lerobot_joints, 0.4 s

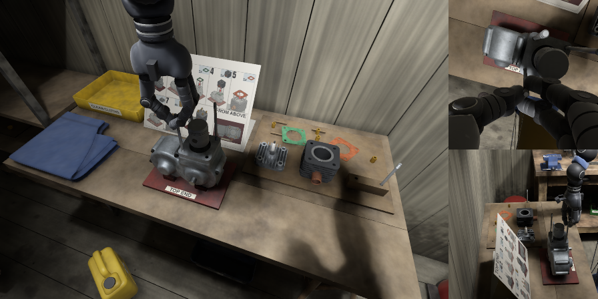R joints 140 0 -108 115 -50 37 -64, 495 213 283, 0 1 -100, 9 -100 -1, 0, tips 0 -8 175, 15 10 178, -15 3 175. Torso joints 611. Base. Camera 134 16 606, 66 14 -74, 21 -98 0
{"j1.pos": 140.2, "j2.pos": -0.2, "j3.pos": -108.5, "j4.pos": 115.5, "j5.pos": -49.5, "j6.pos": 36.7, "j7.pos": -64.1, "grip.pos": 0, "thumb_x.pos": 0.0, "thumb_y.pos": -8.1, "thumb_z.pos": 175.4, "index_x.pos": 15.2, "index_y.pos": 10.4, "index_z.pos": 178.0, "middle_x.pos": -15.2, "middle_y.pos": 3.0, "middle_z.pos": 175.0, "t1.pos": 610.7, "forward.pos": 0.0, "left.pos": 0.0, "turn_left.pos": 0.0}

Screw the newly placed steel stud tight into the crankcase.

{"j1.pos": 135.6, "j2.pos": 0.6, "j3.pos": -104.1, "j4.pos": 114.4, "j5.pos": -56.4, "j6.pos": 35.5, "j7.pos": -18.3, "grip.pos": 0, "thumb_x.pos": 0.0, "thumb_y.pos": 7.1, "thumb_z.pos": 168.0, "index_x.pos": 15.2, "index_y.pos": -4.3, "index_z.pos": 171.7, "middle_x.pos": -15.2, "middle_y.pos": -3.5, "middle_z.pos": 171.8, "t1.pos": 610.9, "forward.pos": -0.1, "left.pos": 0.2, "turn_left.pos": 0.0}
